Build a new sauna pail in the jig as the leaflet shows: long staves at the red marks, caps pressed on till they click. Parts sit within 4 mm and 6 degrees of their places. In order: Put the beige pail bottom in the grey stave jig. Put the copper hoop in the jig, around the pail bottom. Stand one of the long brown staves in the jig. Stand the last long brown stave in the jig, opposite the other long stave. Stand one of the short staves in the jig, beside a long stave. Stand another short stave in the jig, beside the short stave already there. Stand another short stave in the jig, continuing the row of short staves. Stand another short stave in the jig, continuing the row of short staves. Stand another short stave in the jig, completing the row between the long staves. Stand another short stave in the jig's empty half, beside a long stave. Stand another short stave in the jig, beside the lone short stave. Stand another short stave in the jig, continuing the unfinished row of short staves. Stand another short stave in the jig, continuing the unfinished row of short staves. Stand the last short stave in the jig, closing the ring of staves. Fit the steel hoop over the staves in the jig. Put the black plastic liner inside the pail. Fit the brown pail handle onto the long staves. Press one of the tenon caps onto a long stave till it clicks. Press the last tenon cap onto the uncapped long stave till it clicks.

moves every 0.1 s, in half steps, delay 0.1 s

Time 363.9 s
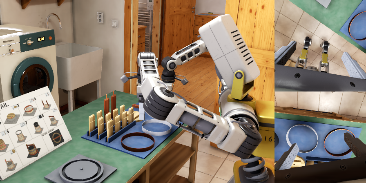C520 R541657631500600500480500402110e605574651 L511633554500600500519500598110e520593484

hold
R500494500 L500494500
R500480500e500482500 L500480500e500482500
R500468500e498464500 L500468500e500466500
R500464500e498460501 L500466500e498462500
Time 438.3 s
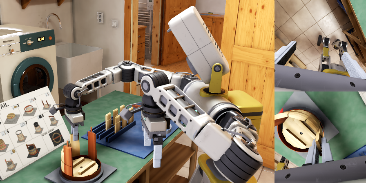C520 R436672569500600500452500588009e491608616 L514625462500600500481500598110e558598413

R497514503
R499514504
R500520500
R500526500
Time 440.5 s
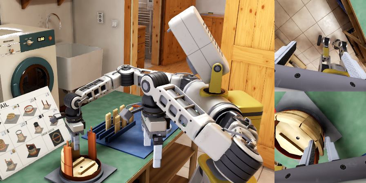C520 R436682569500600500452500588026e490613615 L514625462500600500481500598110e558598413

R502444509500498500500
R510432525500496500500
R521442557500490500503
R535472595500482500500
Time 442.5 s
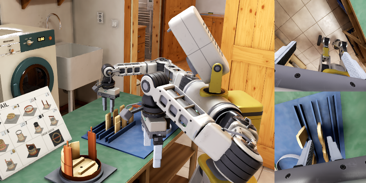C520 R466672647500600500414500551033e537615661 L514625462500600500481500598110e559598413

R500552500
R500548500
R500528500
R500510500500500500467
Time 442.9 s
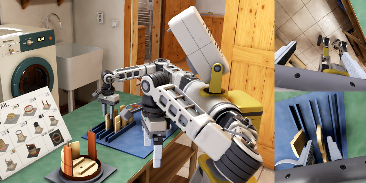C520 R466682647500600500414500552033e536616661 L514625462500600500481500598110e559598413

hold
hold
hold
R500496500
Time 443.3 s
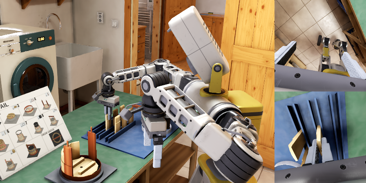C520 R466683647500600500414500552009e536616661 L514625462500600500481500598110e559598413

R500478500
R500454500
R498434493500494500500
R493428480500482500500
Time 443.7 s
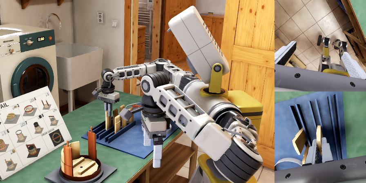C520 R466676647500600500414500551009e536616661 L514625462500600500481500598110e559598413

R481452442500450500500
R472482405500420500500e450480478
R467498383500404500500e437474470
R465500380500400500500
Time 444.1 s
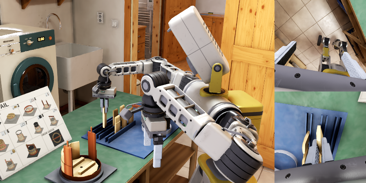C520 R461668632500600500400500510009e531613659 L514625462500600500481500598110e559598413

R465500380500398500500
R465500380500398500500
R465500380498398500500
R465500382498400500500e428484431
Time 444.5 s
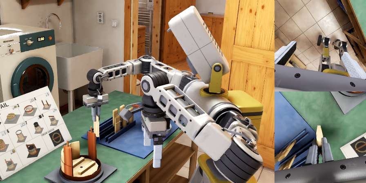C520 R454668606500600501422500437009e515609649 L514625462500600500481500598110e558598413

R466500385500402500500
R469500392500408502500
R475500416500428502500
R483500444500450500500
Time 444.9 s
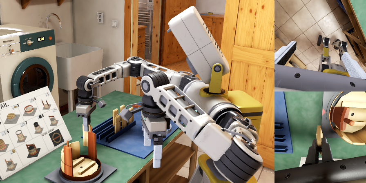C520 R448668584500600500474500403009e500607633 L514625462500600500481500598110e558598413

R492500473500474500500
R498500491
hold
hold
hold
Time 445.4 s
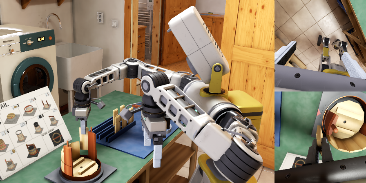C520 R445668576500600500498500400009e496607627 L514625462500600500481500598110e558598413

hold
R502504484
R503508470498500500500
R501514471
R500518484
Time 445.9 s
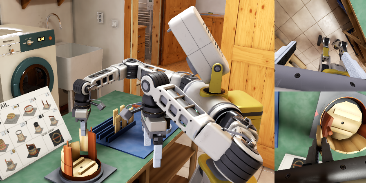C520 R446668574500600500498500400009e495607626 L514625462500600500481500598110e558598413

R499524494
R500526498
R500520502
R501512504
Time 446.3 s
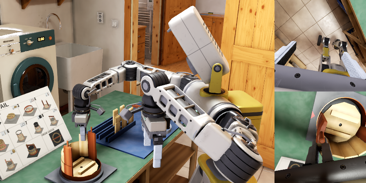C520 R446673571500600500498500400009e494610624 L514625462500600500481500598110e558598413

R501514502
R500522500
R500526498
R500526500
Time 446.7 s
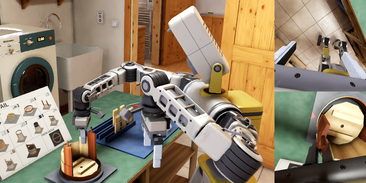C520 R446676571500600500498500400009e494611624 L514625462500600500481500598110e558598413

R500522500
R500516500
R500508500
hold
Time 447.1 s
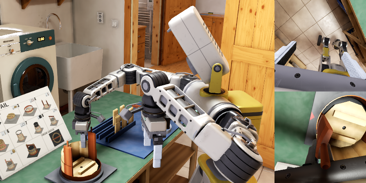C520 R446682571500600500498500400009e493613624 L514625462500600500481500598110e558598413

hold
R500502500500500500517
hold
hold
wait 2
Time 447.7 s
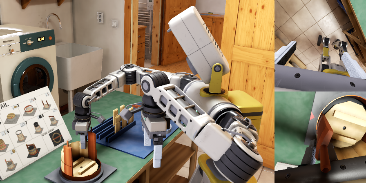C520 R446682571500600500498500400026e493613624 L514625462500600500481500598110e558598413

hold
R500488500
R500466500
R501446513500510500500e509470513
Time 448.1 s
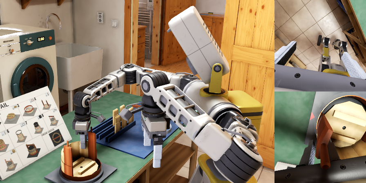C520 R446681571500600500498500400026e494613624 L513625462500600500481500598110e558598413

R504436534500528500500
R508438568500550500504
R513446598500574500500
R519456618500590498507
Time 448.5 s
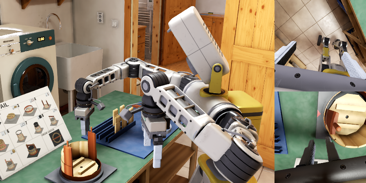C520 R447669579500600500477500403026e498607630 L514625462500600500481500598110e558598413

R524464623500596498500
R535476620500598500506
R546490616500600500500e578508568
R559508611500598498500e585516564
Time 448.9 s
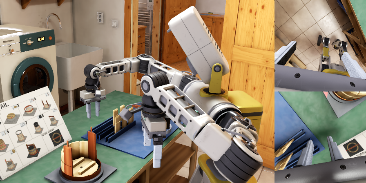C520 R452661605500600499419499441033e512607646 L513625462500600500481500598110e558598413

R572526602500598498500
R578538593500594498500
R580540587500590500500
R569536572500576500500
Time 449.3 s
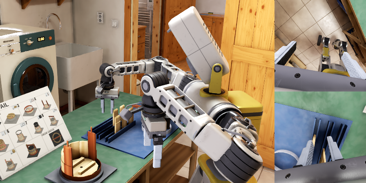C520 R467665627500600499400500510033e532613659 L514625462500600500481500598110e558598413

R549528551500556498500
R528516529502532499500
R512506511502512499500
R503500503500502500500
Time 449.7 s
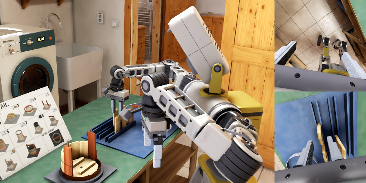C520 R479672639500600500414500552033e546618664 L514625462500600500481500598110e558598413

R500500500
R498500500500500500500
R498512500
R500532500
